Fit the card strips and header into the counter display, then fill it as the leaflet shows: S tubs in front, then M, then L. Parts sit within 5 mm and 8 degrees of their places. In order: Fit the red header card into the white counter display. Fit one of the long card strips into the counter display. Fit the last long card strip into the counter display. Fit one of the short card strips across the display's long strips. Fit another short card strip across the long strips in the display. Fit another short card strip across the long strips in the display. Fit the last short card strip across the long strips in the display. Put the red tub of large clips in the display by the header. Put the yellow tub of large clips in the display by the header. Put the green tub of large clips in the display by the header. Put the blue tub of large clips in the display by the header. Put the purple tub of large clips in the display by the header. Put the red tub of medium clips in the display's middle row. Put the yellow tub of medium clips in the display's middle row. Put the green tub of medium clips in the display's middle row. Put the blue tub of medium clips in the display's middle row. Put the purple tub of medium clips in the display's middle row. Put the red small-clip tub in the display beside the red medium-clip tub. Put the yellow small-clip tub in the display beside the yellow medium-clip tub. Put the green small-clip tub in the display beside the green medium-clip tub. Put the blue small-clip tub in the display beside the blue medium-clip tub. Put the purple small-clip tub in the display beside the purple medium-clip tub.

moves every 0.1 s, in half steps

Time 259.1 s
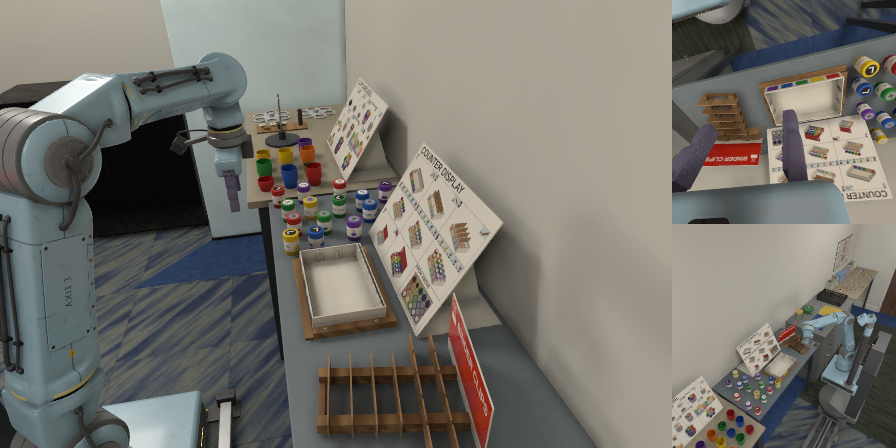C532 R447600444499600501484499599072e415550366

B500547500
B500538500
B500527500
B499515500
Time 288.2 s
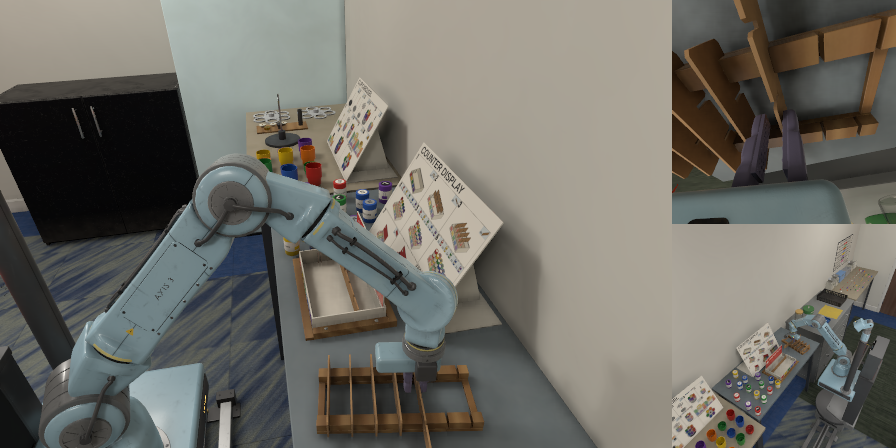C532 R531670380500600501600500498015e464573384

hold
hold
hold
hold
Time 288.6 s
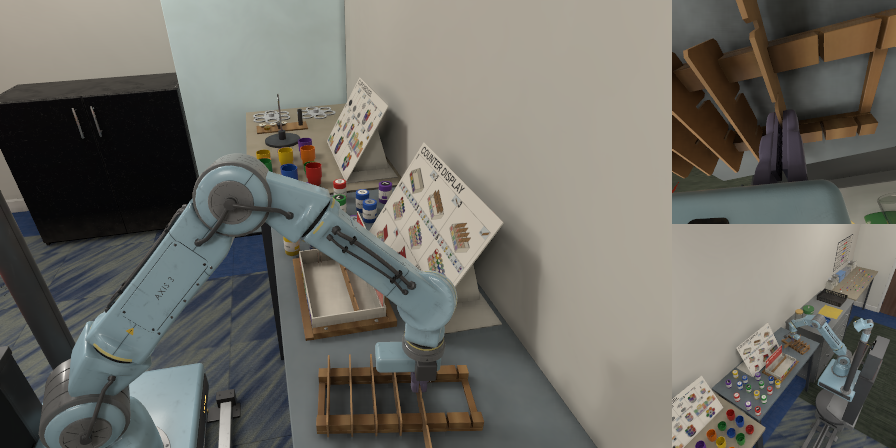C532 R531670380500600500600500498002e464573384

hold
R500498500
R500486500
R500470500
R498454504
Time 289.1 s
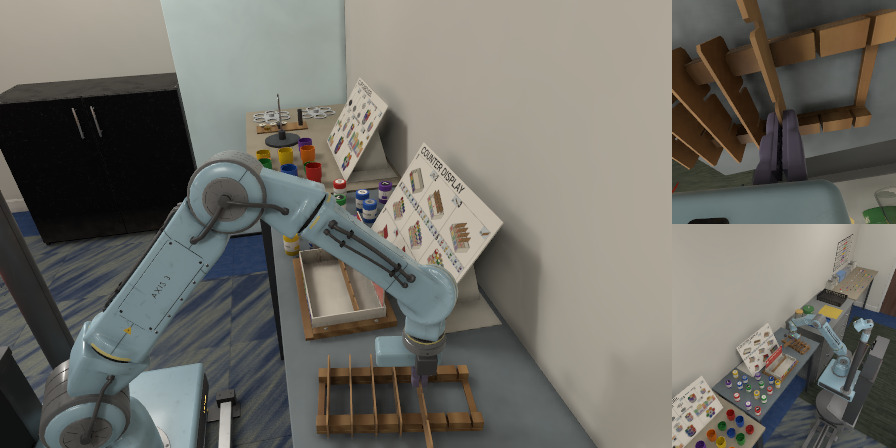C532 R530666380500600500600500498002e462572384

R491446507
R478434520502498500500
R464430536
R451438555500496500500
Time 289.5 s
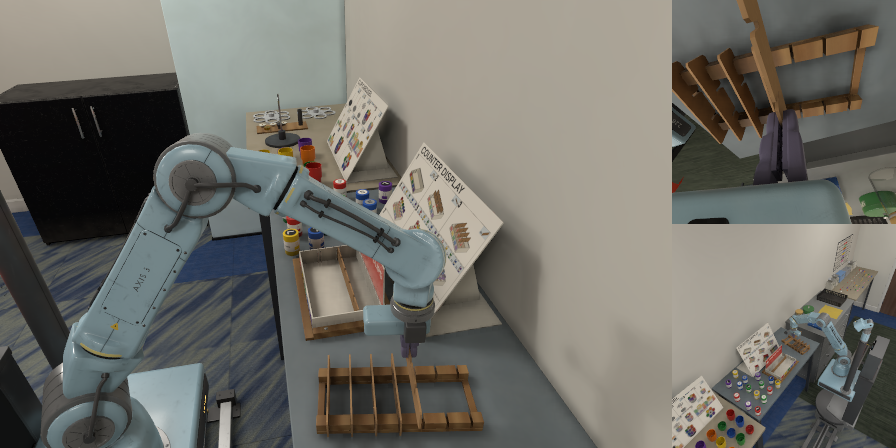C532 R525651386500600501600500499002e453565383

R444454568500496500500
R439468575502494500500
R435480577502494502500
R434490579500494502500
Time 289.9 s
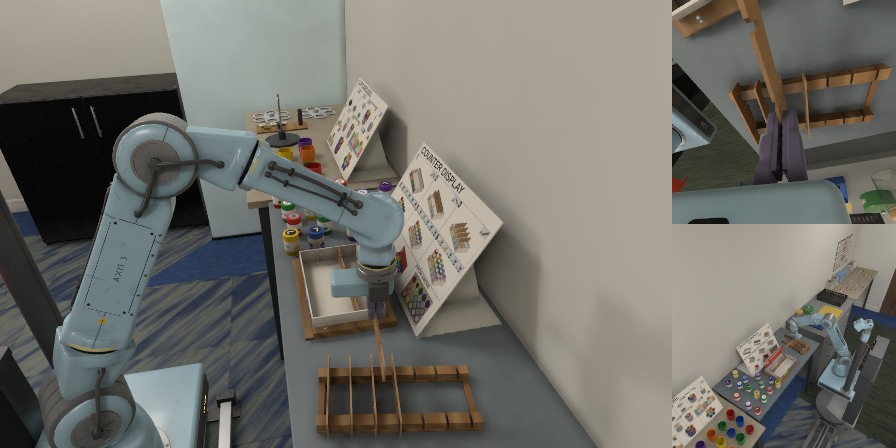C532 R511645402500600501600500504002e440559386

R437496577500496500500
R436500579502494500500
R434504579502494500500
R436506579502494500500
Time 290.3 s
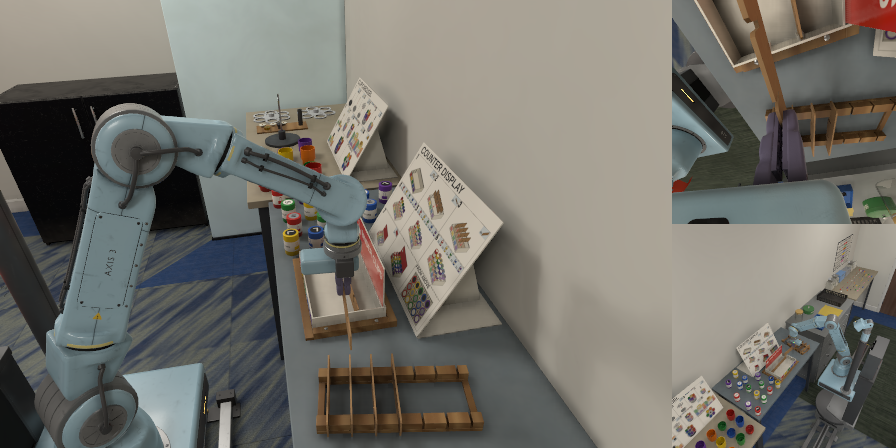C532 R498645417500600502600500507002e432556389

R436506583502494500500
R442508584502494500500
R446510584502494500500
R453516589500494500500
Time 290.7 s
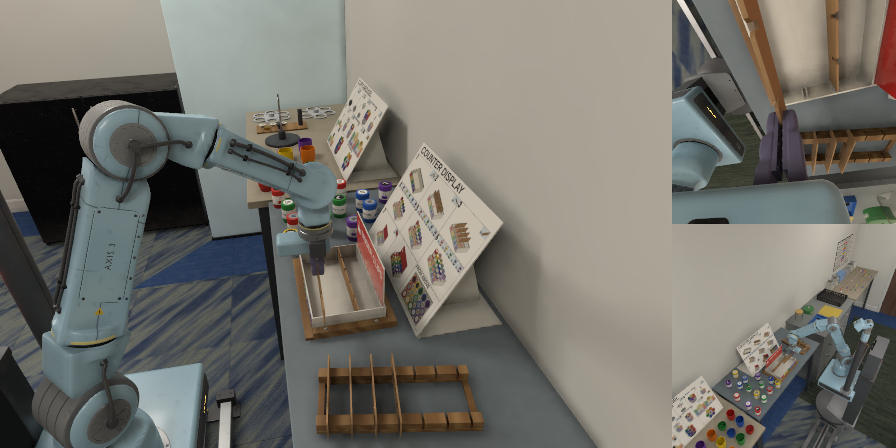C532 R484647438499600503599500512002e426556394

R465524591500494500500
R492536586502494502500
R519542575502496500500
R538540551
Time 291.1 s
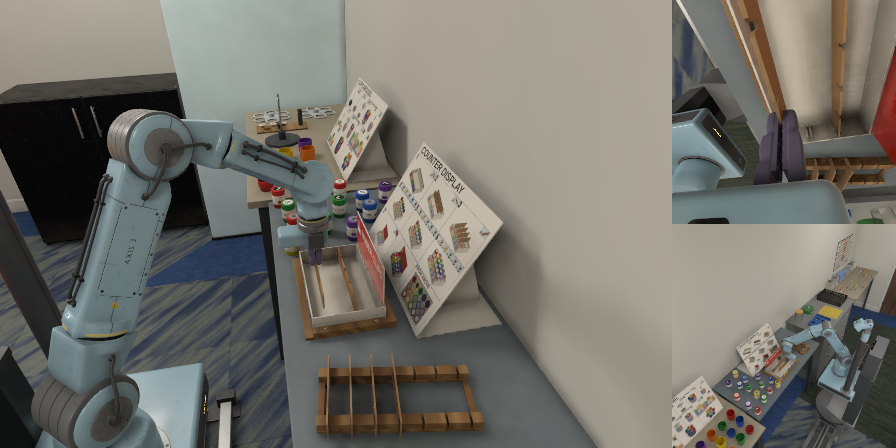C532 R483655455499600503599501516002e429562406

R539530527500498500500
R527516507
hold
hold
hold
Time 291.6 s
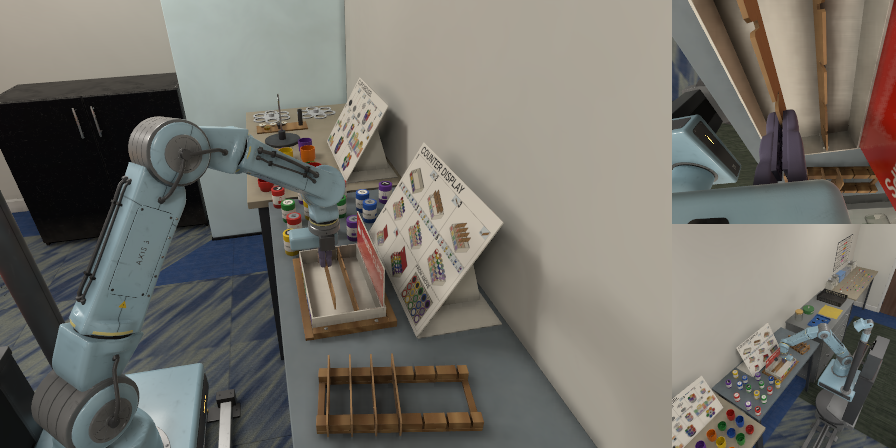C532 R488658457499600503599501516002e434567410

R500506500
R500510502
R500512502
R500510500
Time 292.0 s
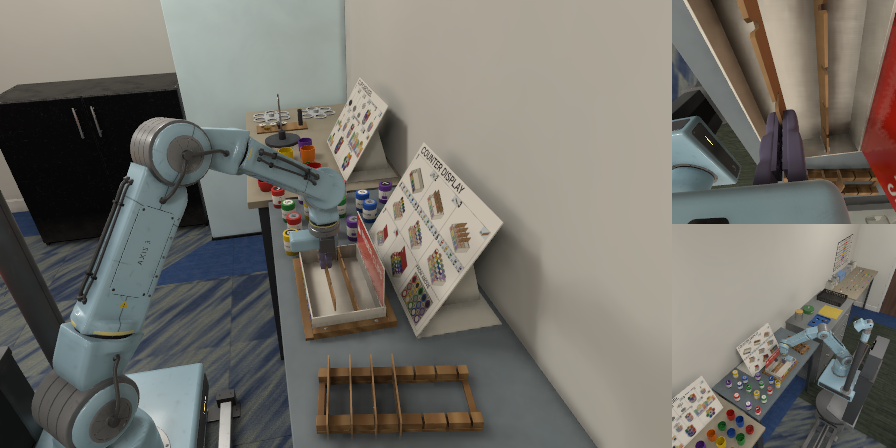C532 R488660457499600503599501516002e434567411

R500506500502500498500
hold
hold
hold
hold
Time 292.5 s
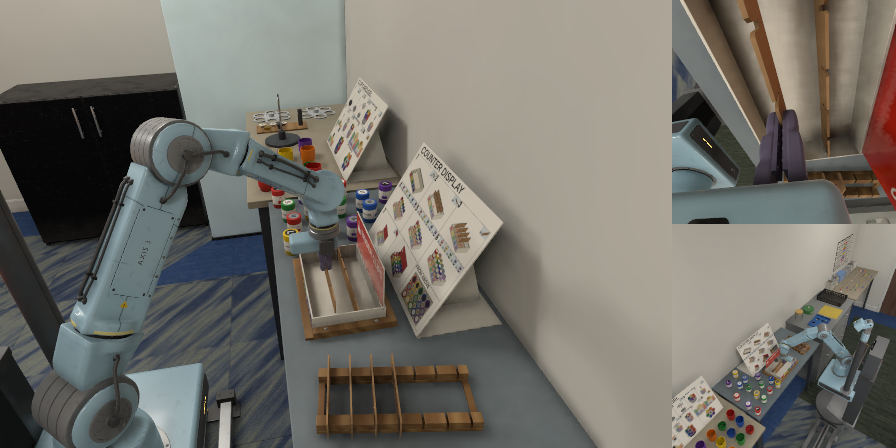C532 R488661457499600504599500516002e434567411

R500498498
R500500498
R500504500
R500510500
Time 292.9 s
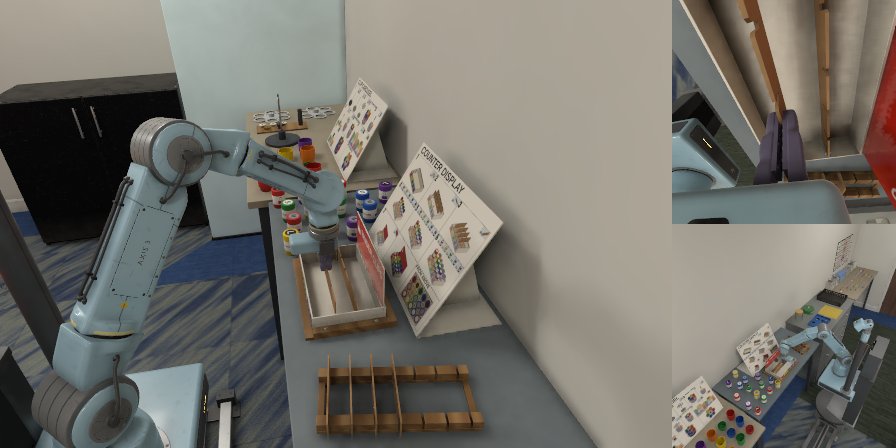C532 R488661457499600504599500516002e434567411

R498510498
R498508496
R498508496
R500510498
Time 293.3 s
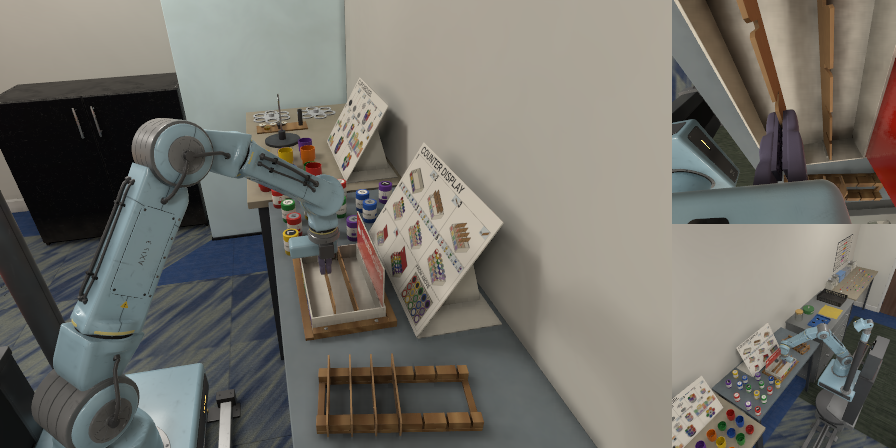C532 R488663457499600504599500516002e435568411

R500512500
R500512502498500502500
R500510502496498502500
R502510502496498500500
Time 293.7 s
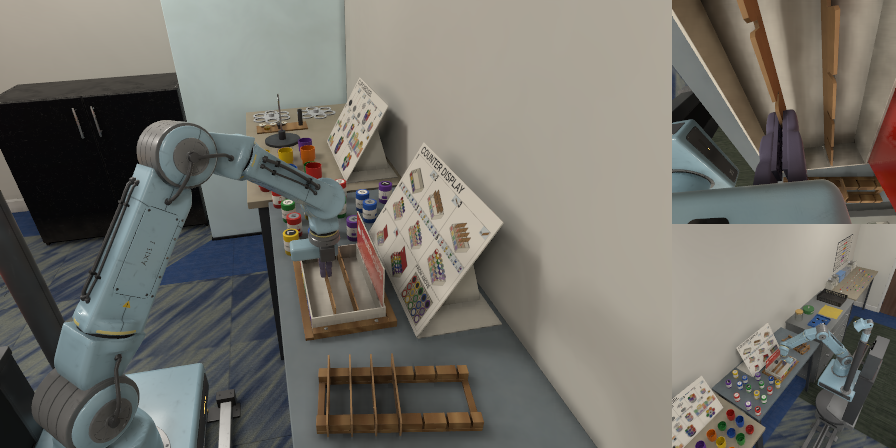C532 R488665457499600502599501517002e435569413

R500510500
R500512502498500500500
R500512500498500500500
R500512500498500500500
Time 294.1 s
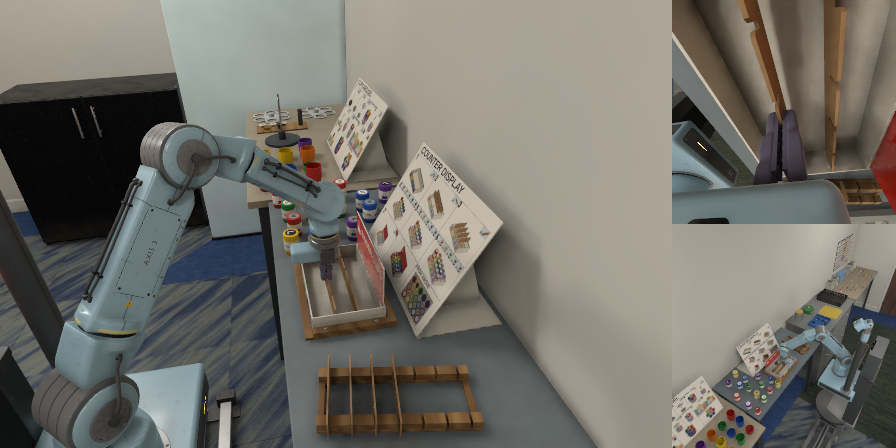C532 R488668457499600501599501517002e436570414

R500510500
R500512500
R500510500
R500508500
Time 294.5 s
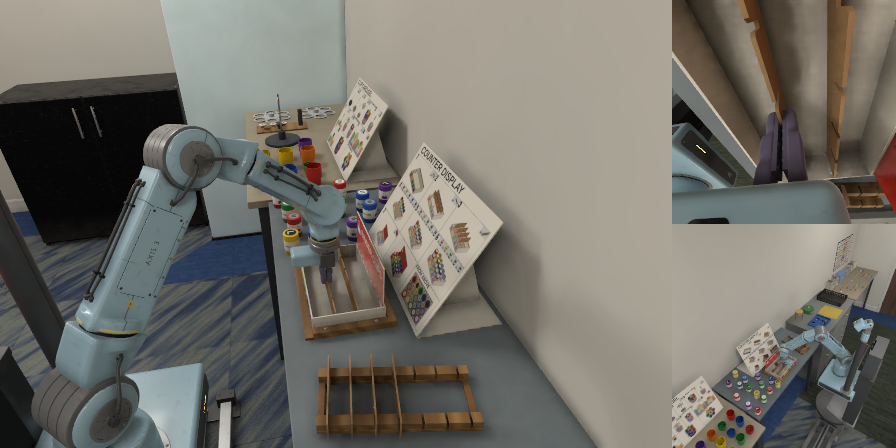C532 R488670457499600500599501517002e436571415

R500506500
hold
hold
R500500500500500500510
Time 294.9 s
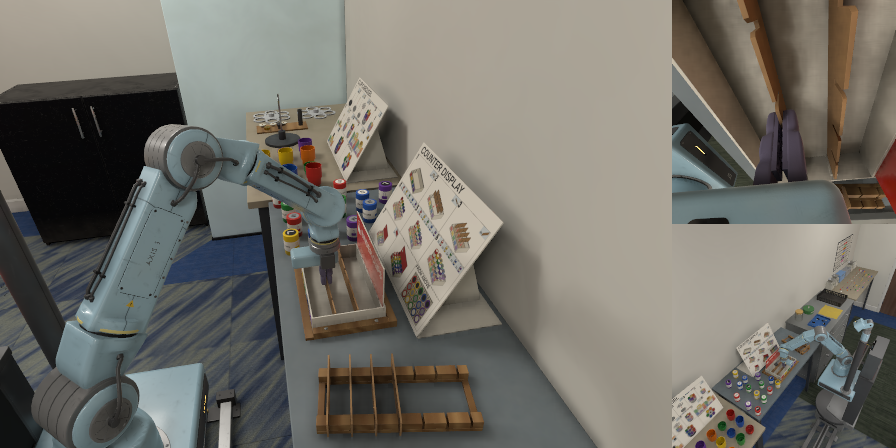C532 R488671457499600500599501517002e437572416

R500500500500500500509
hold
hold
hold
R502486500
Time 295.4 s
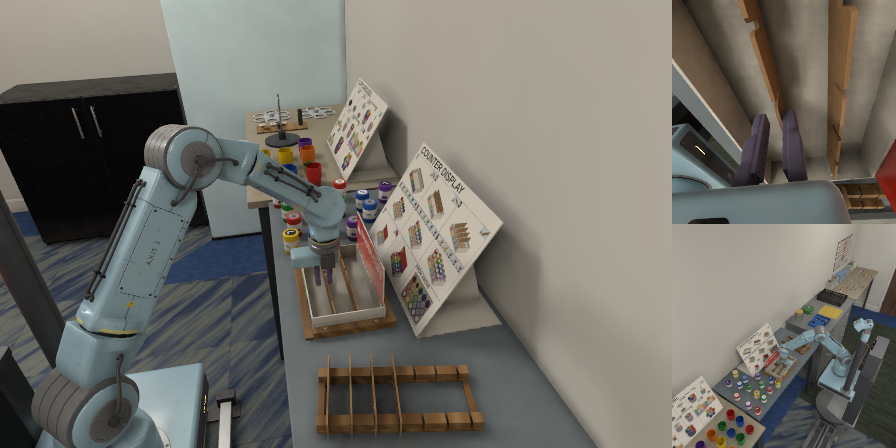C532 R488671457499600500599501517015e437572416

R504470498
R515464472
R529466439
R538472418
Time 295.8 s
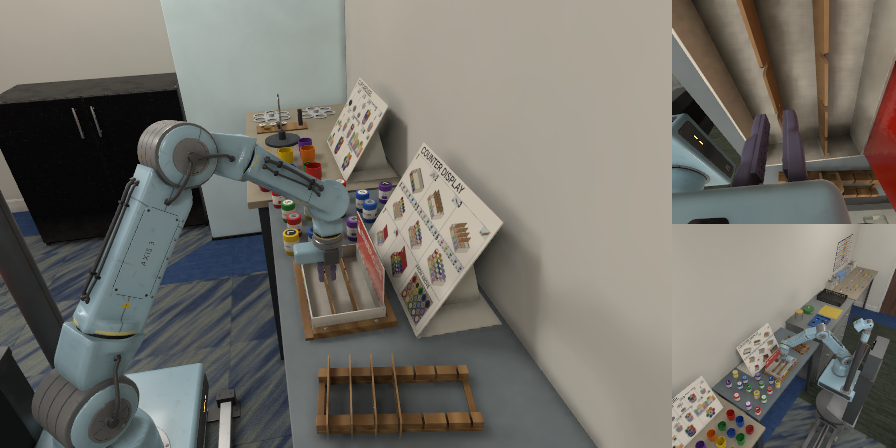C532 R491664451499600500598501517015e436568410

R539476408500502500500
R542480402
R541482404500502500500
R541484404500504500500
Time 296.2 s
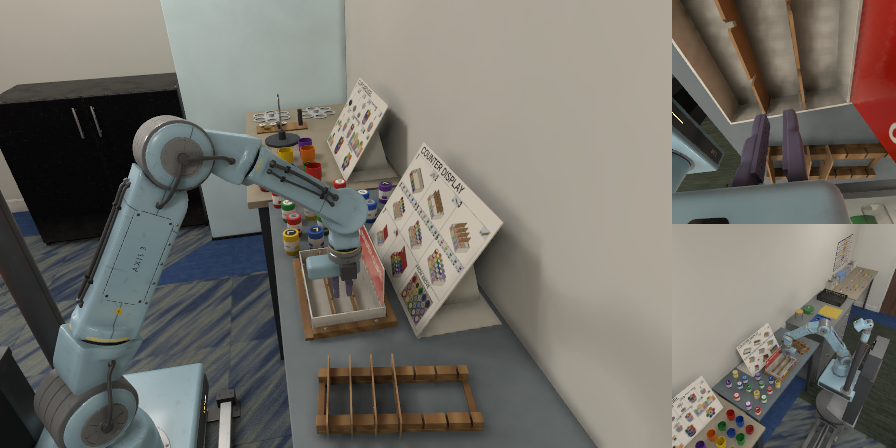C532 R500659430500600501599500516015e439564400

R542488402500506500500
R541492404500508500500
R541496404498510500500
R539502404500512500500
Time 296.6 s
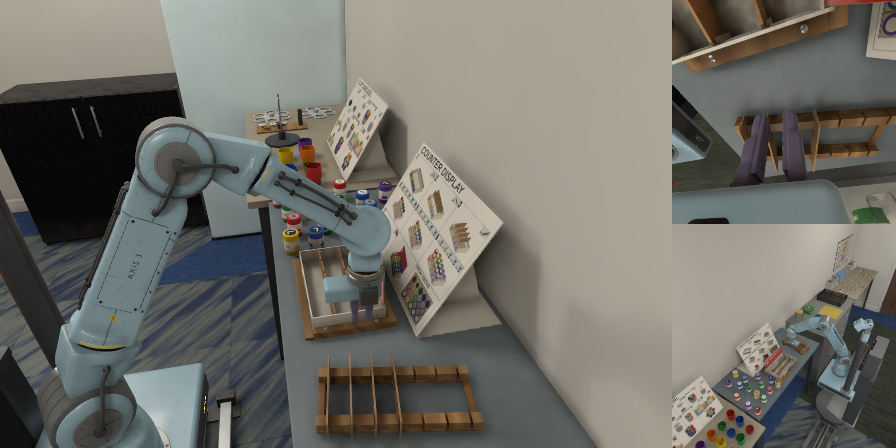C532 R510657409500600501599500510015e444562391

R539510404500512500500
R540514402500512500500
R539516408500512500500
R533514421500510500500
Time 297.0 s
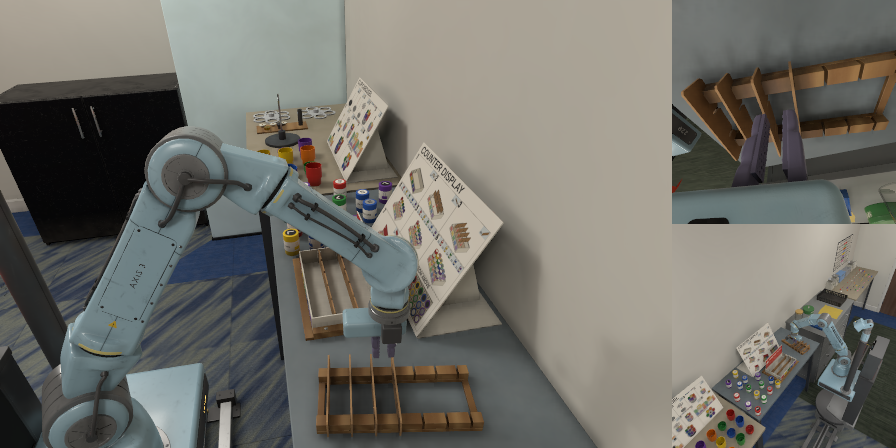C532 R518660388500600501600500501015e451564384

R525512441500506500500
R514508465
hold
R500500500
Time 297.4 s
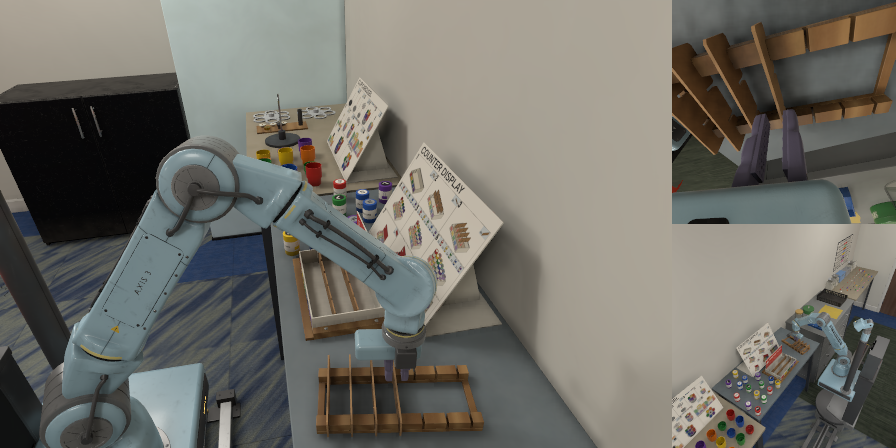C532 R522662380500600501600500499015e455565381

hold
R500502500
R498514502
R496528502
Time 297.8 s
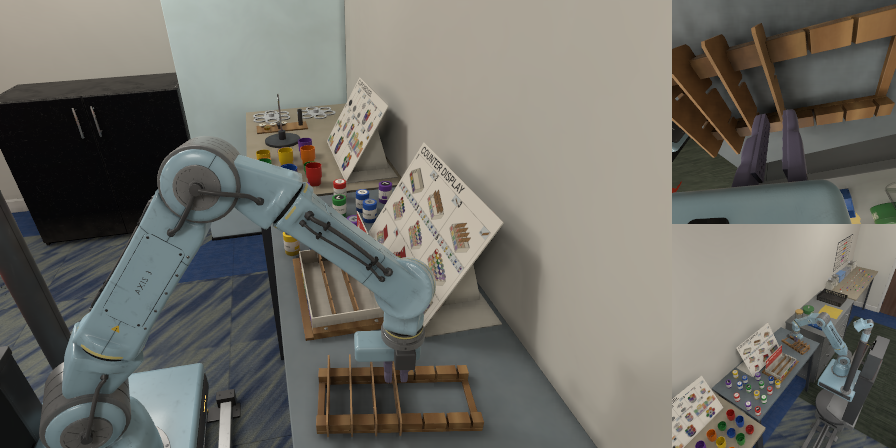C532 R522664380500600501600500499015e455566381

R496532500
R496526500
R496520500
R494516501
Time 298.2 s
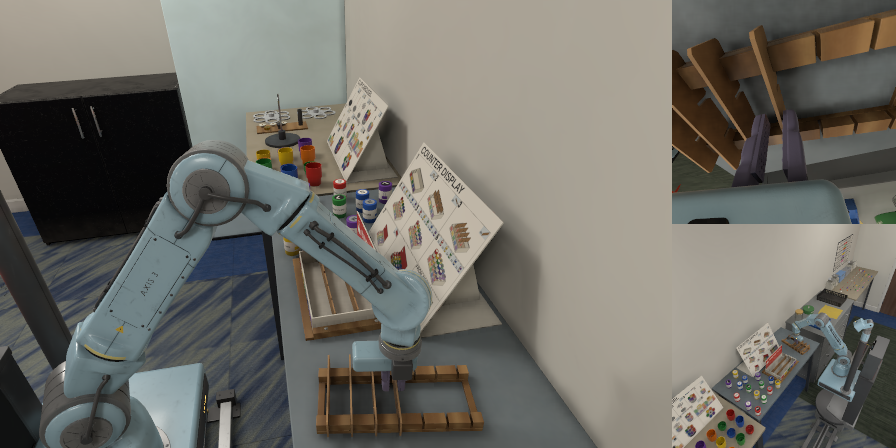C532 R521669380500600501600500499015e457567382

R496510500
R500502500498500500500
R500500500
hold
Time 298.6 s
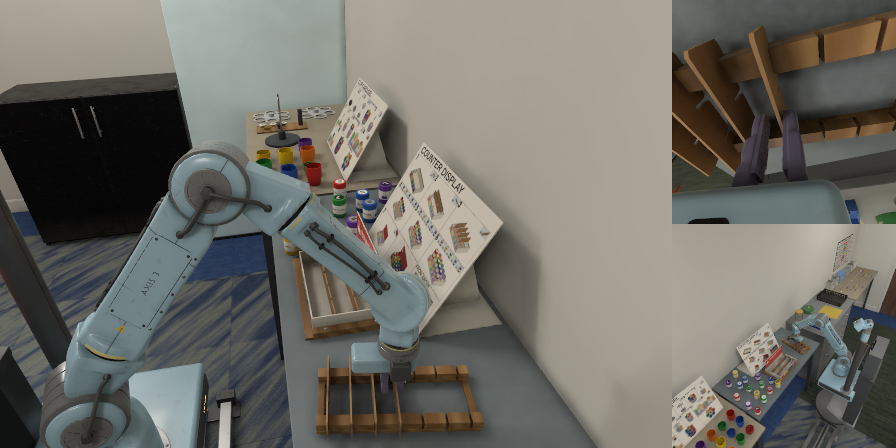C532 R520670380500600500600500499015e457568383

hold
R500500500500500500485
hold
hold
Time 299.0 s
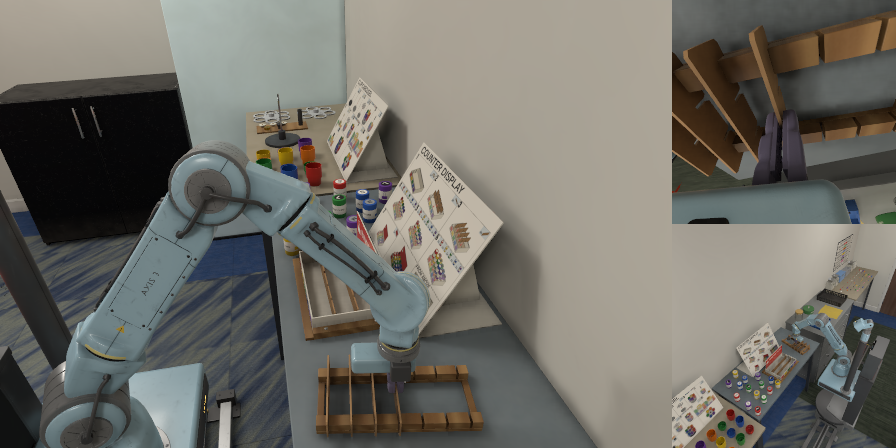C532 R520670380500600500600500499003e457568383

hold
R500498500
R500486500
R500472500
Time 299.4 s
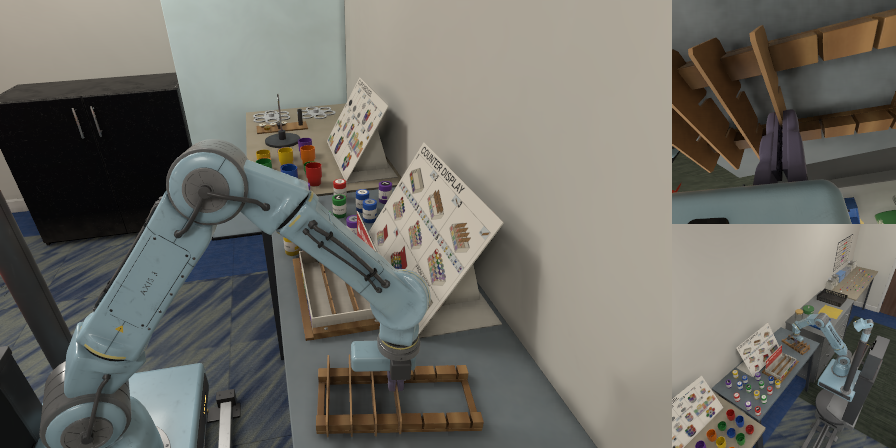C532 R520668380500600500600500499002e457567383

R500456502
R497442508500498500500
R487430523500488500500
R479424542500478500500
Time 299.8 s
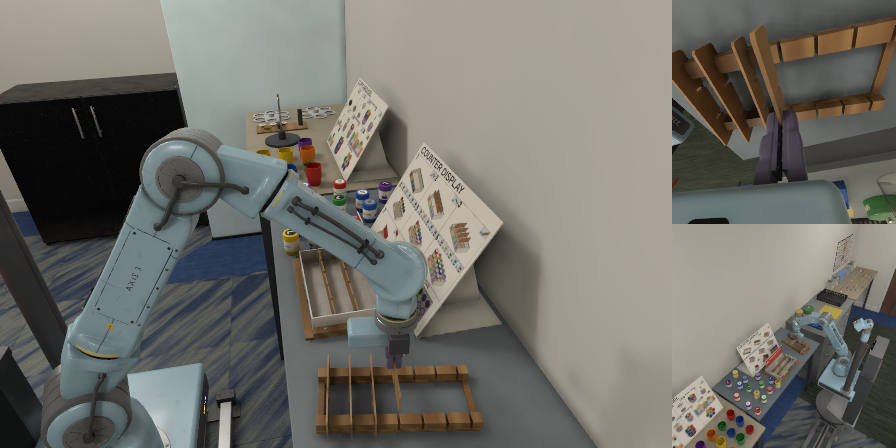C532 R519655384500600500600500505002e450563381

R471436557500470500500
R467458563500466502500
R466474567500464502500
R464484568500464500500
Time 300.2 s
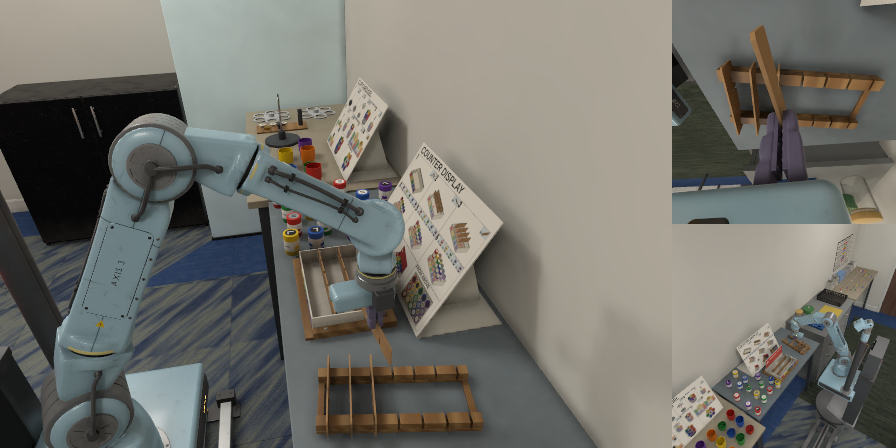C532 R511646398500600500595500530002e441558382

R464492566500464500500
R466496565500464500500
R466500568500464500500
R464504568500464500500
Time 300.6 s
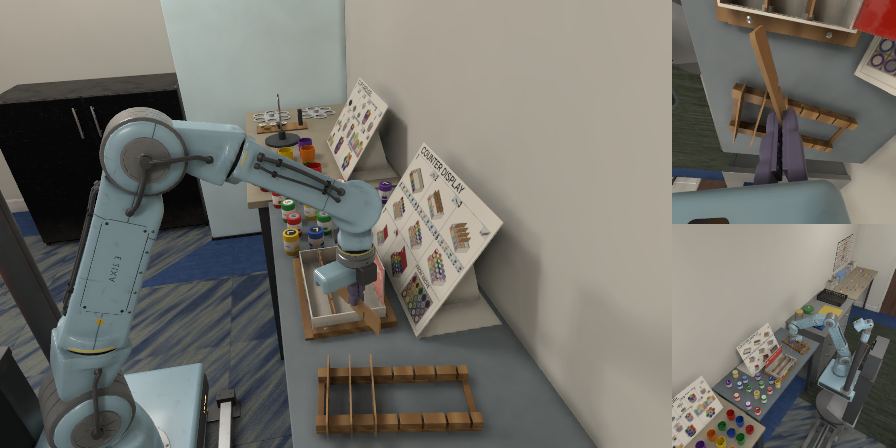C532 R503645412500600500583500555002e436557385

R464506566500464500500
R466504567500464500500
R466504567500464502500
R466506567500464502500
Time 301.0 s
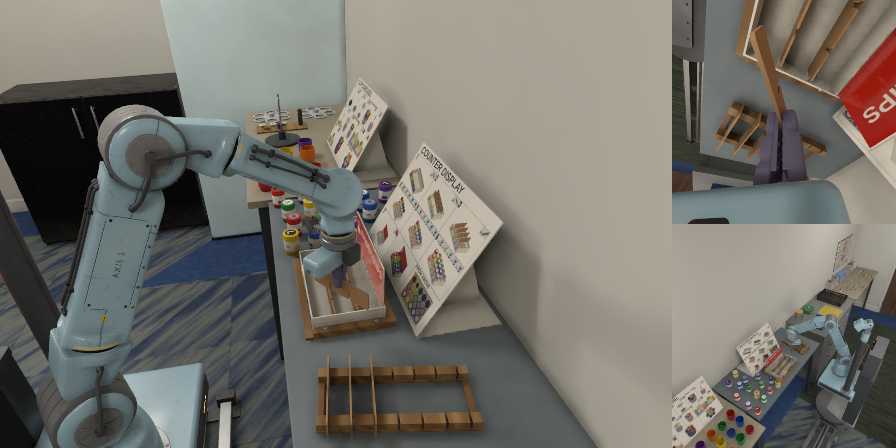C532 R495646426499600500565501576002e434557388

R464506566502464500500
R464504568502464500500
R466504567500466500500
R466506567500464500500
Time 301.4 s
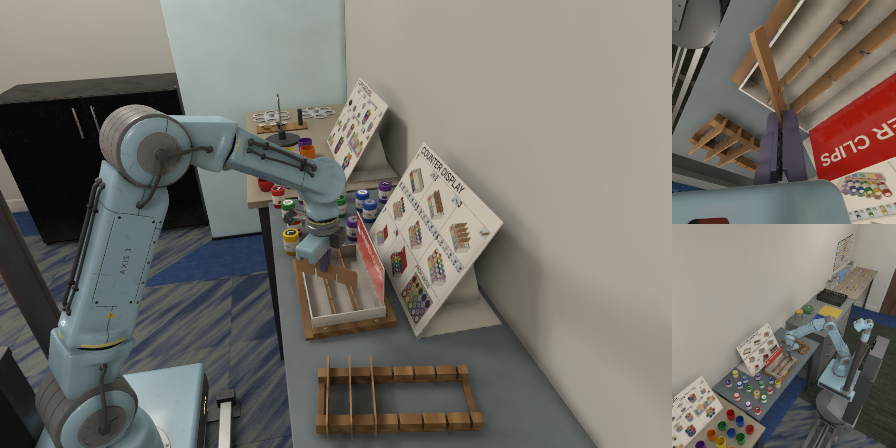C532 R488647441500600500543500590002e433558393

R466506567500464500500
R468508569500464500500
R474510567500464500500
R478512570500464500500
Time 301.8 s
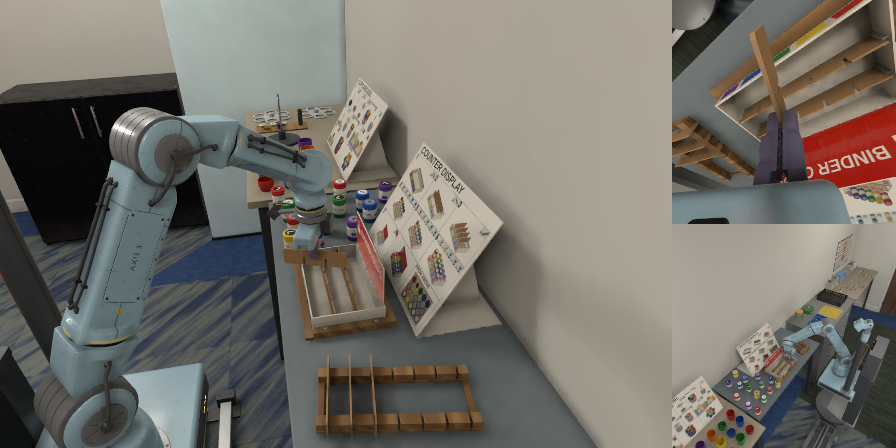C532 R481649456500600500516500599002e434561399

R485514573500464500500
R496520572500464498500
R516530570502466500500
R537536567502470500500
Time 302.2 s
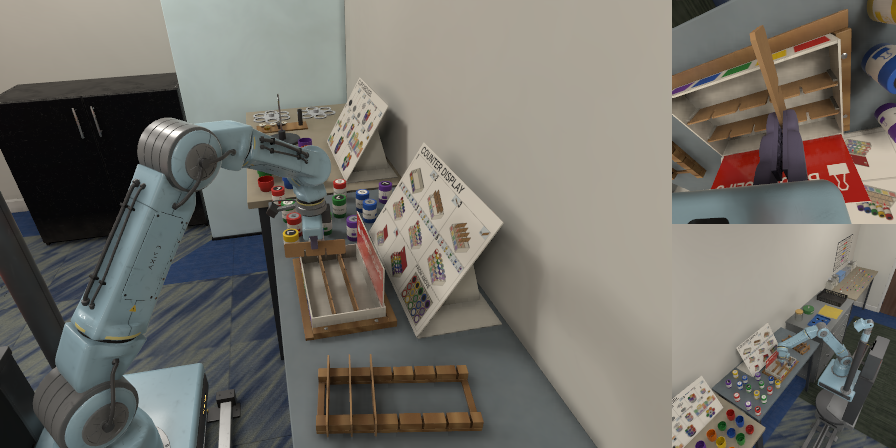C532 R482654471500600500490500600002e439568409

R551536548500480500500
R547528526500490498500
R531516510
hold
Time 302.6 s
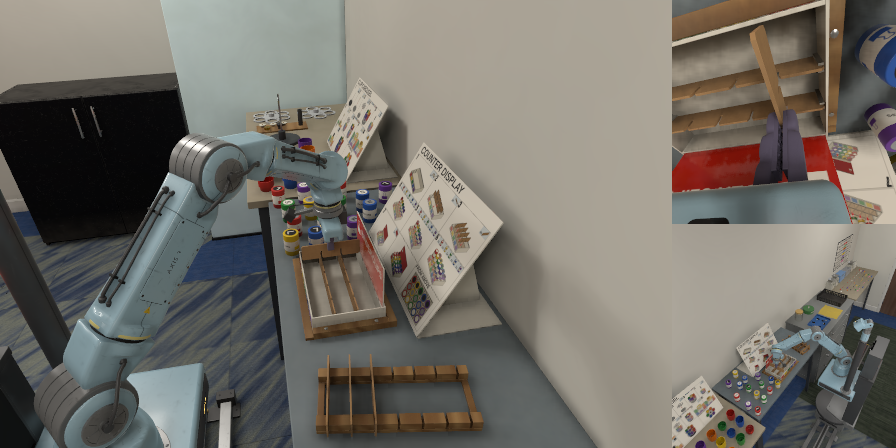C532 R490659477500600500483500599002e446577415

R502500500
hold
hold
R498506500
R498514498
